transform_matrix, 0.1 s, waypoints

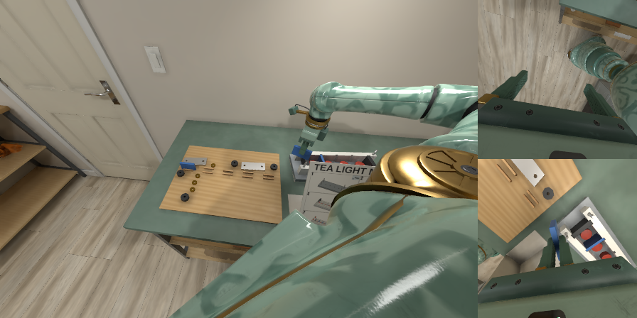R 291 -497 1035, 1 1 -100, 35 -94 -1, 9. L 344 290 1197, 0 0 -100, -70 -72 0, 110. Base. Head -37 49. Camera 100 -48 1465, 53 -40 -75, -60 -80 0
right matrix: 0.937 0.349 0.009 0.291 0.349 -0.937 0.012 -0.497 0.013 -0.008 -1.000 1.035; gripper: 0.009
left matrix: 0.715 -0.699 -0.002 0.344 -0.699 -0.715 -0.004 0.290 0.002 0.004 -1.000 1.197; gripper: 0.110
base: 0.000 0.000 0.000
head: -0.648 0.849

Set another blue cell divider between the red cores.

right matrix: 0.993 0.121 0.005 0.257 0.121 -0.993 0.003 -0.554 0.006 -0.002 -1.000 1.034; gripper: 0.000
left matrix: 0.715 -0.699 -0.001 0.344 -0.699 -0.715 -0.004 0.291 0.002 0.004 -1.000 1.196
head: -0.635 0.850
